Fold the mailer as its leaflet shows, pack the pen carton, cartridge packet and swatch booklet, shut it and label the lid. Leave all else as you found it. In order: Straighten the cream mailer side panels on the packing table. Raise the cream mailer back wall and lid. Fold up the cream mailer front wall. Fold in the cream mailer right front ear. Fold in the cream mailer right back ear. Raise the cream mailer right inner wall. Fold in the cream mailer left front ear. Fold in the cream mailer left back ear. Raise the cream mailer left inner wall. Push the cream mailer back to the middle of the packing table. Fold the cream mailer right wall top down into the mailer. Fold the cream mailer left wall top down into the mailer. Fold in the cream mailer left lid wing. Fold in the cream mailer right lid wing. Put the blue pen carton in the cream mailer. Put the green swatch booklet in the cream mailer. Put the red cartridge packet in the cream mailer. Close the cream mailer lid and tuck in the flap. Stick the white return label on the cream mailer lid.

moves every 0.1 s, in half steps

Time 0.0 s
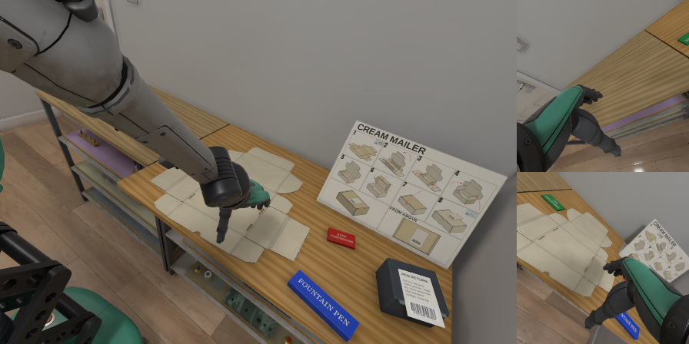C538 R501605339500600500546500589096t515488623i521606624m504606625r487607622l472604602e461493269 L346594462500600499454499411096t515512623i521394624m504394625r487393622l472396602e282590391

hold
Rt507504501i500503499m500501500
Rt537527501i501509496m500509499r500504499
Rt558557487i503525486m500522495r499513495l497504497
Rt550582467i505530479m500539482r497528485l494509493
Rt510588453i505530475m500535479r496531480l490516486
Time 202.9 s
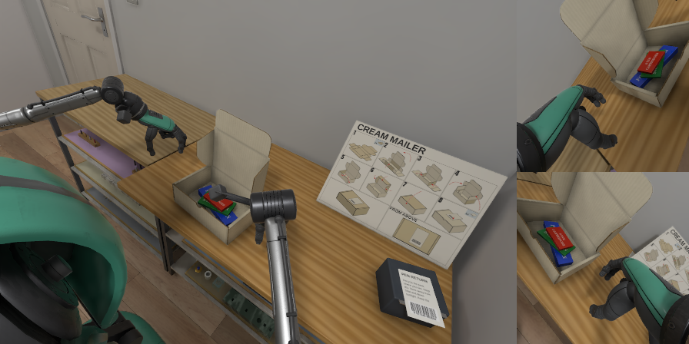C538 R521620347501600504523496597060t515509624i524584625m507584625r490541566l479539560e518589238 L443620414504600501408504461068t515495624i524412626m506412625r490460566l479461559e343593374

R538496499503492500500
hold
hold
hold
hold
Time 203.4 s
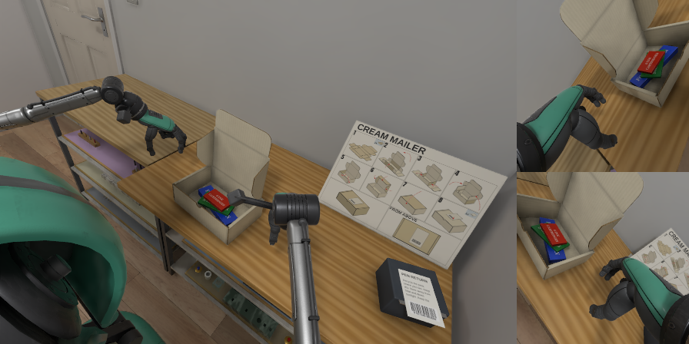C538 R526619347501600505520494598060t515509624i524584625m507584625r490541566l479539560e519587237 L443620414504600501408504461068t515495624i524412626m506412625r490460566l479461559e343593374

Li500499500
Lt516491501i501491498m500496501r500500501
Lt542470495i501477494m500483501r499500517l500501506
Lt554445479i502460484m499462495r496474548l496493530
Lt538428461i502460479m498445480r492422546l488459544
Lt496426453i501473482m498456478r493402516l479424523
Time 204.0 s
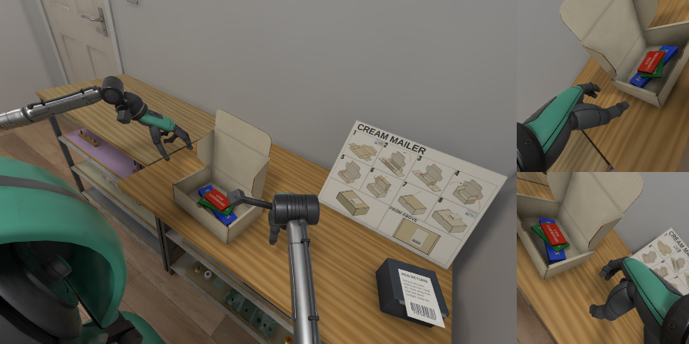C538 R526620347501600505520495598060t515509624i524584625m507584625r490541566l479539560e519587237 L443620414504600501408504461057t573444606i526373612m506372621r487434615l475453591e343593375

Lt483452467i501488490m499476483r496423484l484426496
Lt486480486i500493493m499494495r500474487l494465490
Lt495497499i501500500m500509507r501496497l500491494
Lt497507509i502511510m500555522r502528516l501507505
Lt490514516i503520516m501600497r505578507l507540511
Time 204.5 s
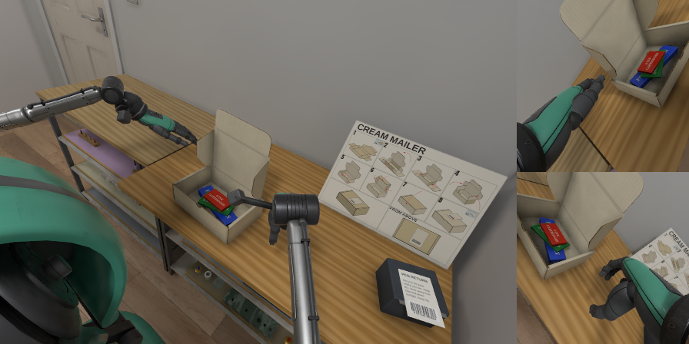C538 R526620347501600505520495598060t515509624i524584625m507584625r490541566l479539560e519587237 L443620414504600501408504461025t558398576i527361601m504356611r483364606l459385593e343593375

Lt481520516i502522515m501595455r507596467l516574490
Lt481516510i501515509m499553440r505568441l516567461
Lt484509504i500509505m500512460r503523449l515534455
Lt494504500i499507503r500501478l506505470
Lt497503502m500500496r500499493
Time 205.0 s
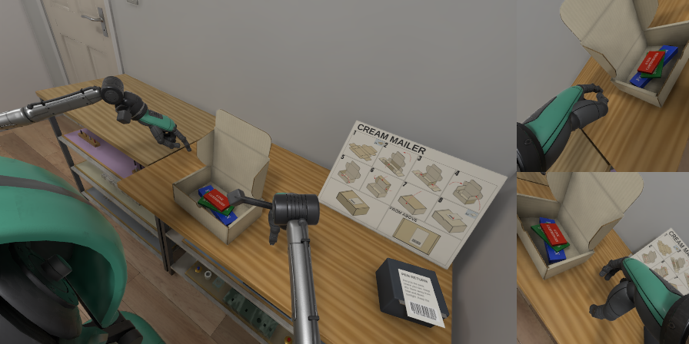C538 R526620347501600505520495598060t515509624i524584625m507584625r490541566l479539560e519587237 L443620414504600501408504461000t533419594i529387620m506460566r490463561l478463559e343593374

Lt500503501i500503501l500499495
Rt516509501i500510499m500505501r500500501 Lt500502501l500500498
Rt542529494i501528494m499518502r500498515l500500504 Ll500500499
Rt553553478i502545483m499541496r496523547l496508530
Rt538569461i502542479m498557481r493574548l487542544
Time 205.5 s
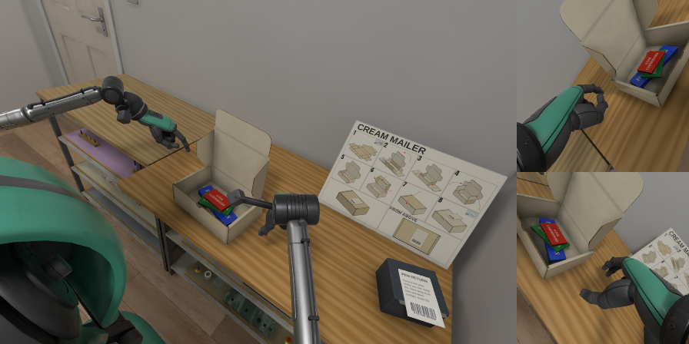C538 R526620347501600505520495598059t556534619i525612619m506604627r490540586l480539569e519587237 L443620414504600501408504461000t533422595i529390621m505460564r490463559l478463554e343593374

Rt497571454i501527483r492604513l479576524
Rt483546469i501511491r496581485l484574496
Rt488518488i500505494m499509491r500528486l494538487
Rt496501501i501502498m500497503r501502498l499511491
Rt497492510i502492507m500450520r502471516l501494504
